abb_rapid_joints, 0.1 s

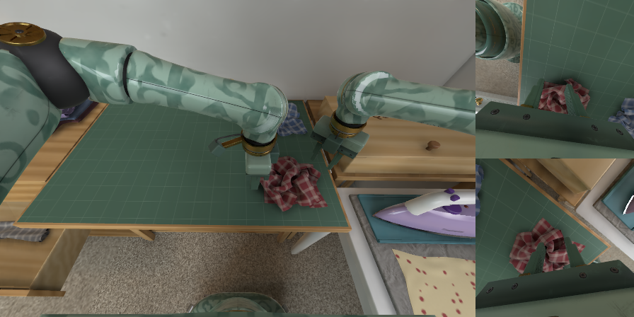R joints 101 52 -97 109 118 -100 -50, 486 -241 885, 1 0 -100, -66 -75 -1, 38. L joints 111 5 -105 98 124 -89 27, 423 -40 896, 0 0 -100, 100 0 0, 41. Torso joints 254. Base. Head 0 52. Camera 178 0 1282, 62 0 -78, 0 -100 0
T_ROB_R: MoveAbsJ [101.0,51.6,-96.8,109.2,118.0,-99.8,-50.5], vmax, fine, tool0;
T_ROB_R: g_MoveTo 38.4;
T_ROB_L: MoveAbsJ [110.9,4.8,-105.1,98.5,123.7,-88.7,27.2], vmax, fine, tool0;
T_ROB_L: g_MoveTo 40.7;
Set_torso [254.4];
Set_base [0.0,0.0,0.0];
Set_head [0.1,51.6];

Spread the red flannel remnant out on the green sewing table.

T_ROB_R: MoveAbsJ [99.3,50.6,-95.1,106.5,117.9,-100.6,-61.5], vmax, fine, tool0;
Set_base [0.0,-0.1,0.0];
Set_head [0.1,51.7];
